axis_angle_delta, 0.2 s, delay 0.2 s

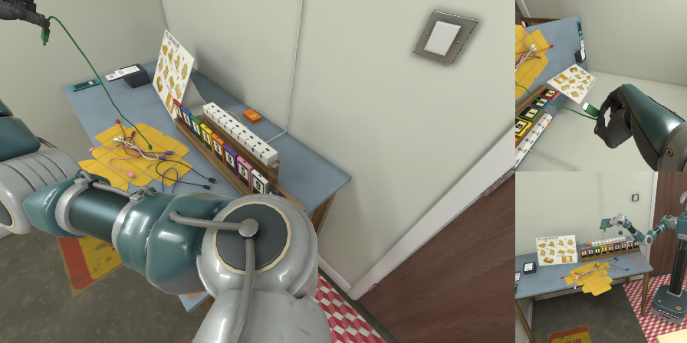R 521 -582 1319, -56 -58 -59, 72 -70 1, 0, tips 17 38 107, 19 52 109, 7 46 62, -10 44 56, -22 42 51. Base. Head -85 48. Camera 62 -83 1471, 6 -67 -74, -100 -9 0

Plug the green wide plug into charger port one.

position: -0.9 7.5 -0.2; rotation: 0.75 -0.67 -0.04 12.4; gripper: 0.0; thumb: 0.4 2.3 -1.7; index: 0.6 -2.1 -1.8; middle: 0.0 0.0 0.0; ring: -0.1 0.0 -0.1; little: 0.0 0.0 0.0
base: 0.0 0.0 0.0
